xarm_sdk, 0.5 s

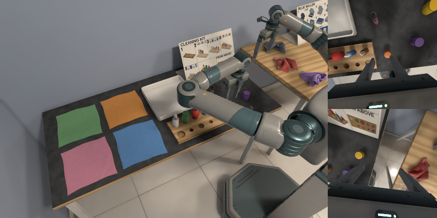R 611 -341 998, 0 0 -100, 0 -100 0, 128. L 483 64 923, 0 1 -100, -15 -99 -1, 57. Base. Camera -34 849 1810, 56 -35 -75, -56 -83 -4
right.set_servo_cartesian([611.5, -340.6, 998.4, -180.0, 0.1, 0.0])
right.set_gripper_position(850)
left.set_servo_cartesian([483.5, 63.6, 922.8, -179.5, 0.0, -8.9])
left.set_gripper_position(377)
base.move(0.0, 0.0, 0.0)

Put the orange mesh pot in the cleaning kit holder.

right.set_servo_cartesian([611.5, -340.4, 998.3, -180.0, 0.0, 0.0])
left.set_servo_cartesian([474.8, 40.5, 852.9, -179.8, 0.0, -8.9])
